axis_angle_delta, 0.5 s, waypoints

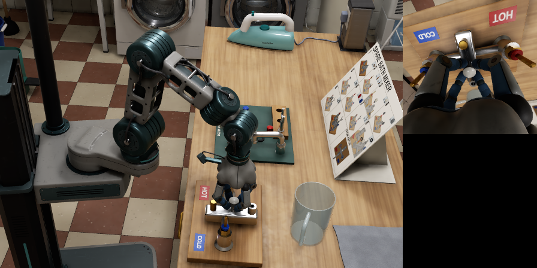R 452 -250 92, 0 0 -100, 93 37 0, 22, tips 0 -20 158, 20 0 157, 0 20 158, -22 0 157. Base. Camera 187 -1316 1221, 12 77 -63, 99 -13 3

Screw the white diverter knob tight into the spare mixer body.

position: 0.1 -0.1 0.0; rotation: 0.00 0.00 -1.00 66.2; gripper: 0.7; thumb: 0.0 1.4 -0.7; index: -1.7 0.0 -0.9; middle: 0.0 -2.0 -1.1; ring: 1.9 0.0 -1.0
base: 0.0 0.0 0.0
